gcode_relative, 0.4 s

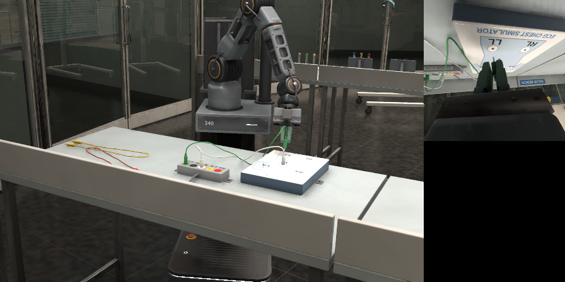R 416 249 101, 51 -4 -86, 6 100 -1, 11. Base. Camera 2110 188 598, -95 -11 -29, -12 99 1

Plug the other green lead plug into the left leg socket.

G91 G1 X0.4 Y-0.3 Z-9.1 A0.0 B0.0 C0.0 S0.4
